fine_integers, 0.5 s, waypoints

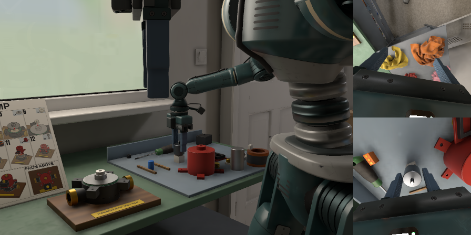R 207 -553 67, 0 0 -100, -39 92 0, 48. L 345 282 365, 0 0 -100, 0 100 0, 110. Base. Camera 369 683 393, -12 -98 -17, -99 12 0
20745,-55273,6667,-6268,30782,-69,4803,34522,28229,36481,-7,31415,-4,11000,0,0,0

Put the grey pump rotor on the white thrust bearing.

20742,-55266,8363,-6261,30783,-68,3406,34522,28231,36483,-7,31415,-4,11000,-5,14,2
